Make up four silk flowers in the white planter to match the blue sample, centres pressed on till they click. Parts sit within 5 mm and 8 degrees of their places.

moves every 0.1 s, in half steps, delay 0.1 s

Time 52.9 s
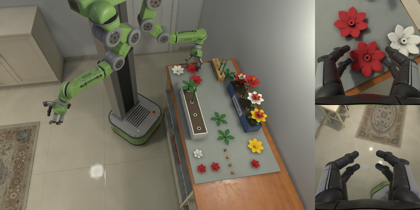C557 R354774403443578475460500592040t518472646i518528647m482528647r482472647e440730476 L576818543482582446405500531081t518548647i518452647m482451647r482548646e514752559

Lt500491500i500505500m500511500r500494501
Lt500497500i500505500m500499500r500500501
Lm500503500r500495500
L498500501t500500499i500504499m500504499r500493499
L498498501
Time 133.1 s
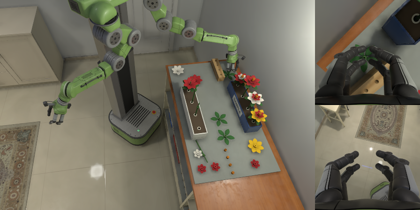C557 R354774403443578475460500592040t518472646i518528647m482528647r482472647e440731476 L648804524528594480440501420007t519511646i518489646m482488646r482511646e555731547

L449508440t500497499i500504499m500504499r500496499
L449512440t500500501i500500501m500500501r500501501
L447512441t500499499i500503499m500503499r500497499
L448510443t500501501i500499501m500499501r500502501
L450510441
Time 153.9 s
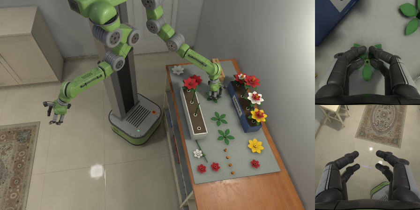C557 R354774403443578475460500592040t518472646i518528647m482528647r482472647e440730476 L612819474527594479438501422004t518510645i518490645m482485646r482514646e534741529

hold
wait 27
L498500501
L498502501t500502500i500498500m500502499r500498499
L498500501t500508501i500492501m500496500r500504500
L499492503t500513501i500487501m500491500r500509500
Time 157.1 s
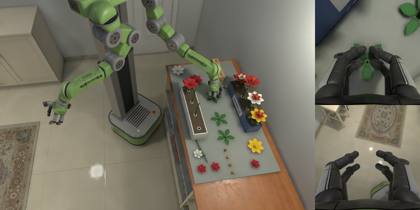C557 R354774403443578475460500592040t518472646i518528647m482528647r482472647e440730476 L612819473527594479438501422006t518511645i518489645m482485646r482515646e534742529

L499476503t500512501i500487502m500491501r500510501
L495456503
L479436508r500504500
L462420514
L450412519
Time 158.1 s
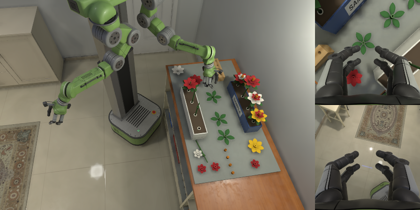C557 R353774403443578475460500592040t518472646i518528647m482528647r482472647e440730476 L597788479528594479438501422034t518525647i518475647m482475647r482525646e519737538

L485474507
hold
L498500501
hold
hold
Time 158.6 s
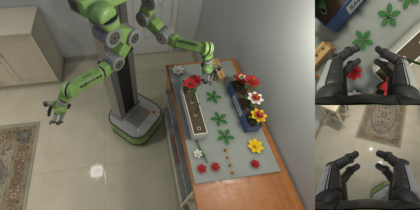C557 R354774403443578475460500592040t518472646i518528647m482528647r482472647e440731476 L594781480527594479438501422034t518525647i518475647m482475647r482525646e517736540

hold
B501498504
B505491514
B512482530
B518473545
B523466557
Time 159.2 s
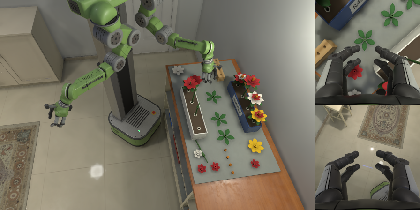C557 R359773396444578472456501590040t518472646i518528647m482528647r482472647e442731471 L595781483528594480441500419034t518525647i518475647m482475647r482525646e516736538

B527461565
B529459571
B530458573
B528460570
B526464563
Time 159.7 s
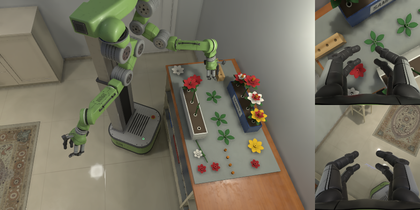C557 R394775351452579460436500577040t518472646i518528647m482528647r482472647e456731446 L602781492532594488463501407034t518525647i518475647m482475647r482525646e512736528

B521469554
B516476541
B510485526
hold
hold
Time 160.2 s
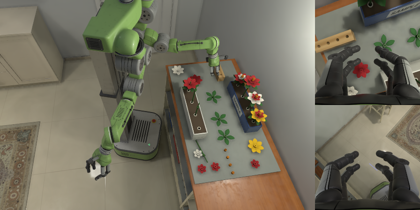C557 R427774325460578453423499564040t518472646i518528647m482528647r482472647e471730430 L607781501534594494480501402034t518525647i518475647m482475647r482525646e511736521

hold
hold
hold
hold
hold
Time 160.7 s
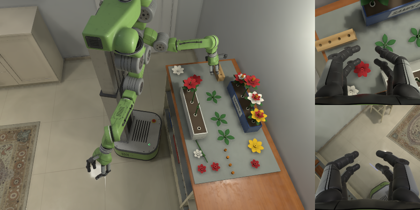C557 R426774326460578452423500564040t518472646i518528647m482528647r482472647e471731430 L606781503534594493480500402034t518525647i518475647m482475647r482525646e511736521

hold
hold
hold
R499500498500492500500t500496500i500503500m500503500r500497500e500508500 L498484504t500503500i500497500m500497500r500503500
R505504490500482500500t500494500i500506500m500506500r500494500 L498470501
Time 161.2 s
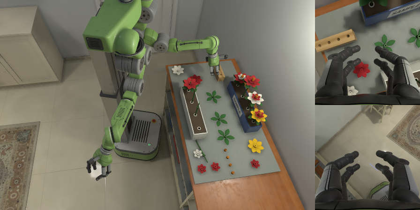C557 R426774325460578452423500564040t518472646i518528647m482528647r482472647e471731430 L606781502534594494480501402034t518525647i518475647m482475647r482525646e511736521

R508508483500474500500 L500462500m500497500
R511512479500468500500 L499466498
R514514480500462500500 L498478501
R515510479499460498500
R517508482499462498500
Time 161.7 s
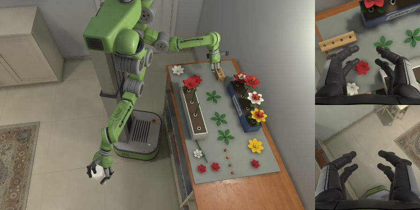C557 R430777321473578444410499543051t518467646i518534647m482534647r482466647e471733429 L607774502534594494480501402040t518528647i518472647m482472647r482528647e512734521

R518510484500462500500
R526512482500460500500
R535514476499460498500
R553516475499462498500
R570518476500462500500
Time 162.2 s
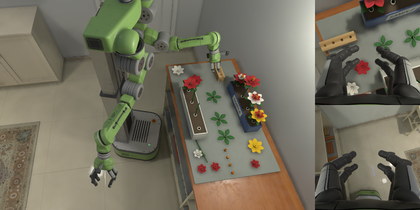C557 R437780315495578438400499508051t518466646i518534647m482534647r482466647e469734425 L606774502534594493480500402040t518528647i518472647m482472647r482528647e512734521

R582518480500462500500
R587516484501460497500
R588514491501460497500
R590514494499460498500
R589514500499462498500
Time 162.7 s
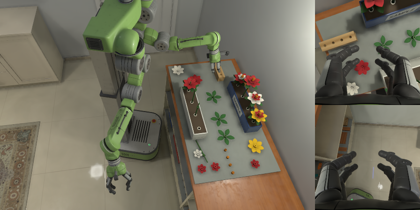C557 R459784309516579441404500473051t518466646i518534647m482534647r482466647e469736421 L607774502534594494480501402040t518528647i518472647m482472647r482528647e512734521

R588512505499462498500
R587512512502460499500
R588510517502460499500
R586508522499462498500
R585510528499462498500
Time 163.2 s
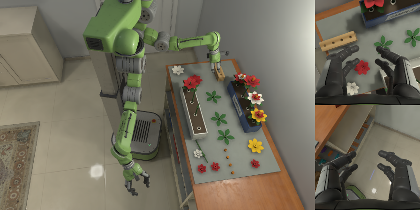C557 R482788310534579449417499444051t518466646i518534647m482534647r482466647e470737419 L607774502534594494480501402040t518528647i518472647m482472647r482528647e512734521

R584510533501460497500
R580510535502460499500
R575510538502460499500
R568510543501460497500
R561510547501462497500
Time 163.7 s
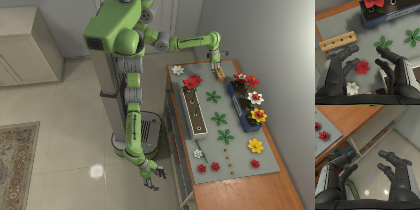C557 R507791320551579466445500416051t518466646i518534647m482534647r482466647e471738418 L607774502534594494480501402040t518528647i518472647m482472647r482528647e512734521

R555510548500462500500
R550510551500460500500
R545510554502460499500
R543512556502462499500
R545514554502462499500
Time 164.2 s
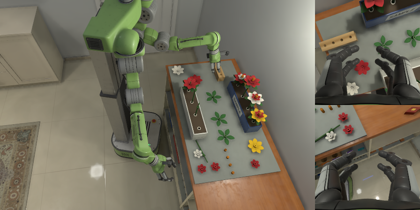C557 R523794333560579487478500402051t518466646i518534647m482534647r482466647e473738417 L606774502534594494480501402040t518528647i518472647m482472647r482528647e512734521

R550514554502460499500
R553514552499460498500
R564520555499462498500
R572524557502462499500
R579524557502462499500
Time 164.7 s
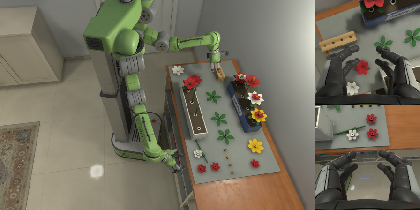C557 R537799348561579508514500401051t518467646i518534647m482534647r482466647e475739415 L606774502534594494480501402040t518528647i518472647m482472647r482528647e512734521

R583526555502462499500
R585528554500462500500
R582528550500462500500
R575526546499464498500
R563524539499468498500
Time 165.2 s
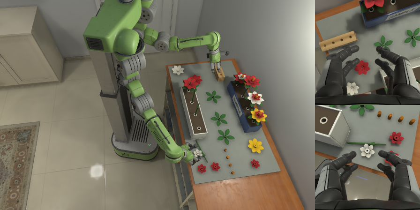C557 R560807363554579530548501412051t518467646i518534647m482534647r482466647e484741407 L607774502534594494480501402040t518528647i518472647m482472647r482528647e512734521

R543526528500480500500
R525524518500492500500
R510514508
R501502502499500498500
R498498501
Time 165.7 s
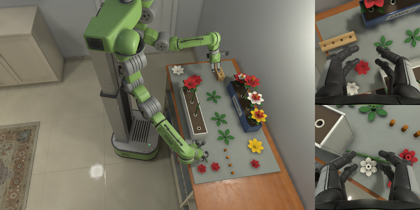C557 R570813369548579538561501421051t518467646i518534647m482534647r482466647e492741402 L607774502534594494480501402040t518528647i518472647m482472647r482528647e512734521

Re497528502
hold
R498498501
R498500501
R497510499
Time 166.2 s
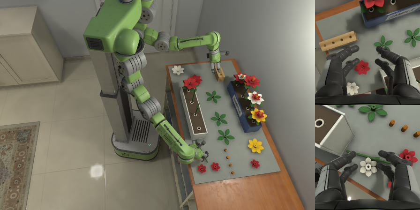C557 R570813369549578538561500421051t518467646i518534647m482534647r482466647e492742402 L607774502534594494480501402040t518528647i518472647m482472647r482528647e512734521

R499520498
R499520498
R498514501499500498500
R498506501
hold
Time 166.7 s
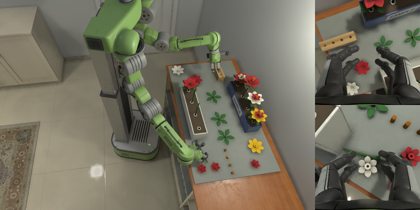C557 R570818369549578538561500421051t518467646i518534647m482534647r482466647e493743401 L607774502534594494480501402040t518528647i518472647m482472647r482528647e512734521

hold
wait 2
R497498502
R497496502
hold
hold
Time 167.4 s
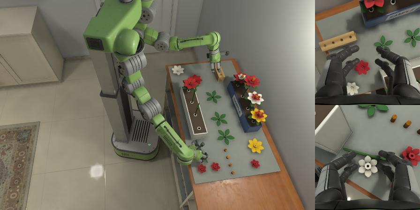C557 R570818369549578538561500421051t518467646i518534647m482534647r482466647e493744402 L607774502534594494480501402040t518528647i518472647m482472647r482528647e512734521

hold
R499500503t500505500i500494500m500494500r500506500
R499502503t500511500i500489500m500489500r500511500
Rt500511500i500488500m500488500r500512500
Rt500502500i500496499m500496499r500504499
hold
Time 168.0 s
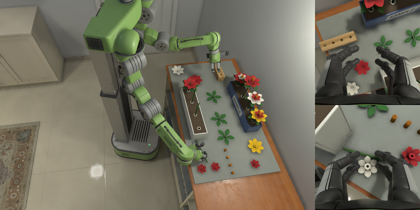C557 R570818369549578538561499421031t518477646i518524647m482528647r482472647e493744402 L606774502534594494480501402040t518528647i518472647m482472647r482528647e512734521

hold
hold
R498496501
R498482501
R498464501
R497442502
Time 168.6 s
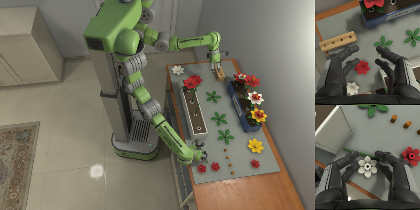C557 R570817369549578538561500421035t518474646i518525646m482528646r482472646e492743402 L607774502534594494480501402040t518528647i518472647m482472647r482528647e512734521

R500424507
R511420529500502500500
R524426551
R535440572503504501500
R541452583503506501500
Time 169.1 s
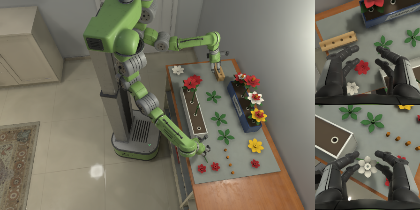C557 R573799374550579537560499420036t518474646i518525646m482528646r482472646e490739408 L606774502534594494480501402040t518528647i518472647m482472647r482528647e512734521

R543460589502506499500
R544458588
R542458587502502499500
R541456585502502499500
R538456585
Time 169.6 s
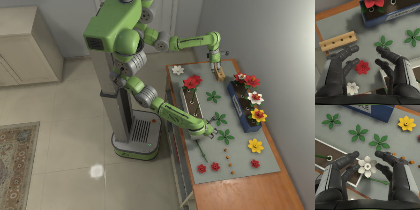C557 R584788397551579535556500417036t518474646i518525646m482528646r482472646e488736417 L607774502534594494480501402040t518528647i518472647m482472647r482528647e512734521

R538454585
R534456587
R535458589500502500500
R532460591
R529462593
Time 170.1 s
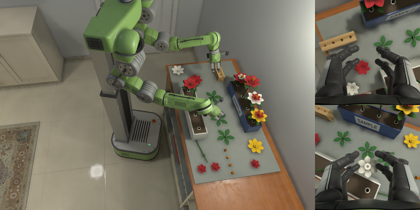C557 R595776420551579534555500417036t518474646i518525646m482528646r482472646e489733422 L607774502534594494480501402040t518528647i518472647m482472647r482528647e512734521

R514466595502502499500
R496470596
R474474596
R458476592
R448480588
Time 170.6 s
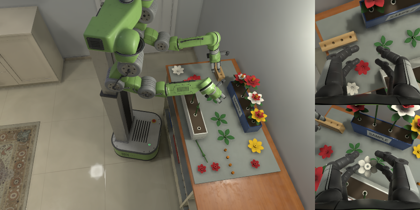C557 R597768445552579533554500416036t518474646i518525646m482528646r482472646e488731428 L607774502534594494480501402040t518528647i518472647m482472647r482528647e512734521

R446484587
R448486588502502499500
R448488588502504499500
R435498577500504500500
R423508561
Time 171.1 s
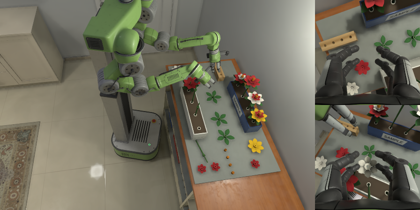C557 R584764469554578532552499415036t518474646i518525646m482528646r482472646e477731430 L606774502534594494480500402040t518528647i518472647m482472647r482528647e512734521

R417520541501502502500
R421526525501504502500
R442528512
R464528506
R483518503
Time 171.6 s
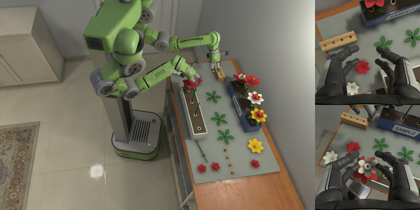C557 R565769479554578530549499413036t518474646i518525646m482528646r482472646e463731424 L606774502534594493480500402040t518528647i518472647m482472647r482528647e512734521

R494506501
Re507562503
hold
hold
hold
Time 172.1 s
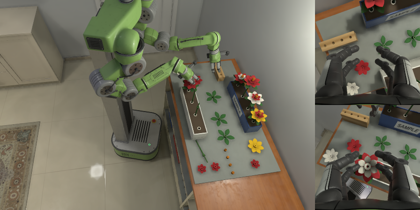C557 R563771479554578531550500413036t518474646i518525646m482528646r482472646e462732423 L607774502534594493480500402040t518528647i518472647m482472647r482528647e512734521

hold
R497500499
Re505560504
Re507562503
R497498499
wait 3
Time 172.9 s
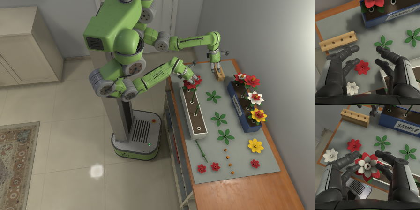C557 R562771479554578531550500413036t518474646i518525646m482528646r482472646e462732423 L606774502534594493480500402040t518528647i518472647m482472647r482528647e512734521

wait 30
R502502499
R503504498e502512503 Le500498500
R501504497e501514502
R497504499
R498508501
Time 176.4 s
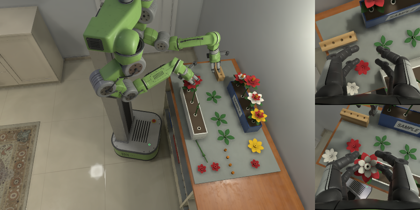C557 R563772479554578531550500413036t518474646i518525646m482528646r482472646e462734424 L607774502534594493480500402040t518528647i518472647m482472647r482528647e512734521

R498512501
R497516499
R497518499
R497518499
R498514501
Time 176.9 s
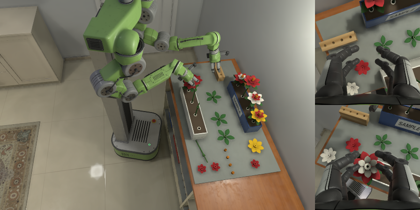C557 R563776479554579531550500413036t518474646i518525646m482528646r482472646e462735423 L607774502534594493480500402040t518528647i518472647m482472647r482528647e512734521

R498508501
hold
hold
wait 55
R497500499t500499499i500501500
R497502499t500496500i500504501m500501500r500499500e500510500 Le500498500
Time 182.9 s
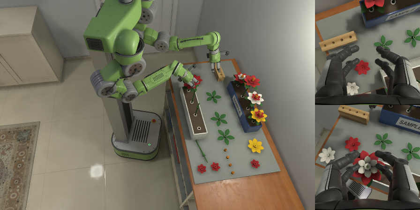C557 R563778479554578531550500413036t518474646i518525646m482528646r482472646e462735423 L607774502534594493480500402040t518528647i518472647m482472647r482528647e512734521

Rt500493500i500509501m500505500r500495500e500512500
R498494501t500492501i500510501m500507500r500493500
R498478501r500493500
R499460498500502500500m500504500r500496500
R503436498502508503500
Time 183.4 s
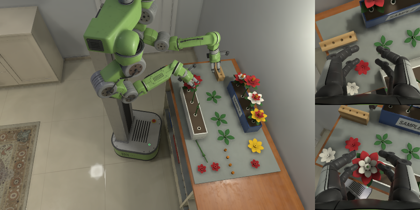C557 R563777479554578531550500413052t518466647i518534647m482533646r482467646e462736424 L607774502534594493480500402040t518528647i518472647m482472647r482528647e512734521

R508416498502518508500
R513406494504524510500
R520408487503530512500
R532432476504532514500
R543466462505534516500
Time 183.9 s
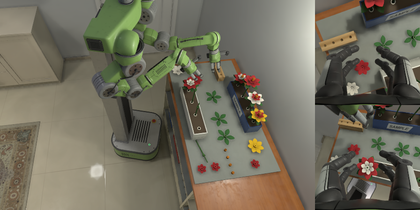C557 R566756477553581524534505406055t518464647i518536647m482536646r482464646e470733428 L606774502534594494480501402040t518528647i518472647m482472647r482528647e512734521

R552502447505534516500
R557526437504532514500
R564538435505530511500
R568542435505530511500
R570542438505530511500
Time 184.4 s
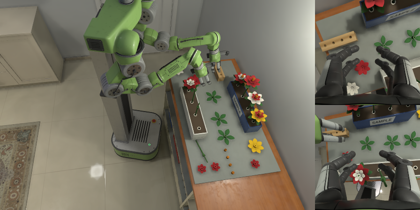C557 R581757463547587513504512401055t518464647i518536647m482536646r482464646e483731433 L607774502534594493480500402040t518528647i518472647m482472647r482528647e512734521

R572540437502530511500
R568542435502528511500
R559546431504528510500
R540550424504530510500
R524552417504530510500
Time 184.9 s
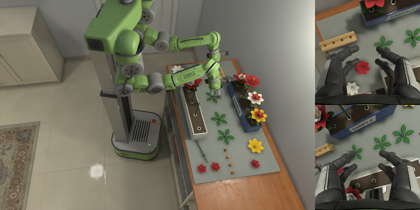C557 R598767447539592505479515403055t518464647i518536647m482536646r482464646e500729432 L607774502534594494480501402040t518528647i518472647m482472647r482528647e512734521

R506552414504530510500
R492552411504528510500
R484550409504528510500
R479544408504528510500
R475538405502526511500
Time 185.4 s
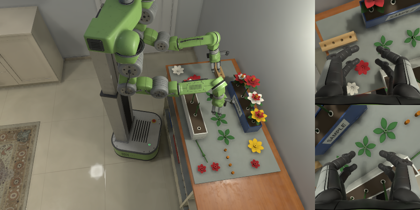C557 R601782422529596500450515415055t518464647i518536647m482536646r482464646e505731427 L606774502534594493480500402040t518528647i518472647m482472647r482528647e512734521

R473530406502524511500
R469528407502524511500
R464526407502524511500
R461526406504526510500
R461526409504526510500
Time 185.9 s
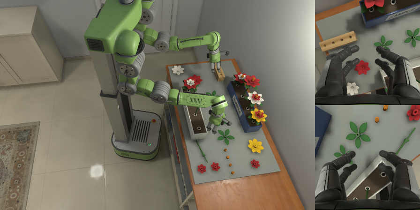C557 R593792397519598497431511429055t518464647i518536647m482536646r482464646e506731419 L607774502534594493480500402040t518528647i518472647m482472647r482528647e512734521

R457528411502526511500
R456528412503526512500
R456534417503528512500
R460540424503528512500
R471552445503528512500
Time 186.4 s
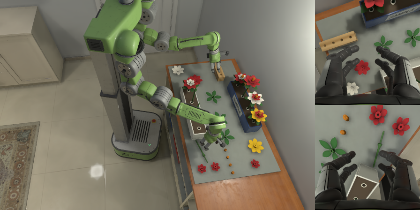C557 R582800373508600498414506449055t518464647i518536647m482536646r482464646e508730409 L607774502534594493480500402040t518528647i518472647m482472647r482528647e512734521

R482562467502524511500
R489558486500514507500
R496544498498506501500
R498522504
Re496538505
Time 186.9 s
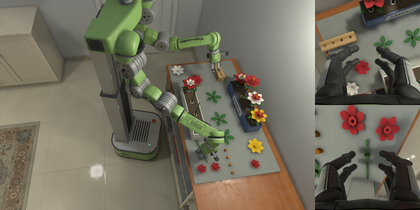C557 R577813364499600500407499464055t518464647i518536647m482536646r482464646e513732403 L607774502534594494480501402040t518528647i518472647m482472647r482528647e512734521

Re497534502
R499498503500500500500
hold
hold
hold
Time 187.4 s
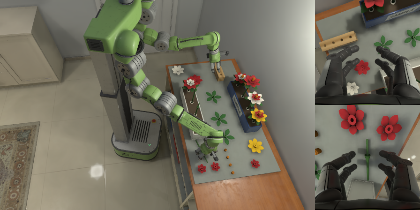C557 R577815365500600500407500464055t518464647i518536647m482536646r482464646e513733403 L606774502534594494480501402040t518528647i518472647m482472647r482528647e512734521

hold
hold
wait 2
R498504501500502500500t500506500i500494500m500495500r500505500
R498512501t500512500i500488500m500489500r500511500
R498518501t500513500i500488500m500488500r500512500
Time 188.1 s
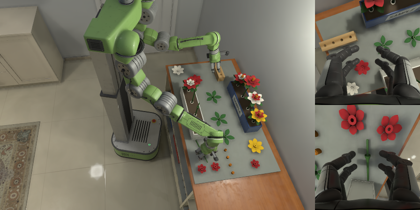C557 R577816365500600500406500465053t518466647i518535647m482535646r482465646e513733403 L606774502534594494480501402040t518528647i518472647m482472647r482528647e512734521

R498518501t500511500i500488500m500488500r500512500
R497516502i500494500m500495500r500505500
R498512501i500495500m500495500r500505500
R498508501t500504499i500495498m500496499r500504499
R498504501t500500499i500499500m500498500r500503500
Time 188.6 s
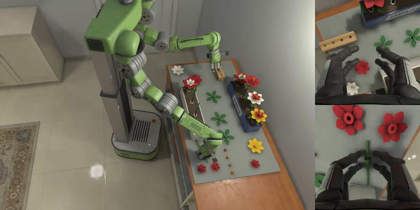C557 R577821364500600500406500465024t518481647i518520647m482521646r482478646e514734402 L607774502534594494480501402040t518528647i518472647m482472647r482528647e512734521

Rt500499500r500501500
hold
hold
Rt500505500i500494500m500496500r500504500
hold
Rt500505500i500494500m500495500r500504500
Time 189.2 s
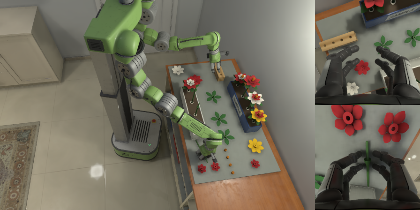C557 R577821364500600500406500465022t518481647i518519647m482519646r482481646e514734402 L607774502534594494480501402040t518528647i518472647m482472647r482528647e512734521

Rt500505500i500494500m500495500r500504500
Rt500505500i500494500m500495500r500504500
Rt500505500i500494499m500495500r500504500
Rt500505500i500494499m500495500r500504500
Rt500500499i500499499m500495500r500504500
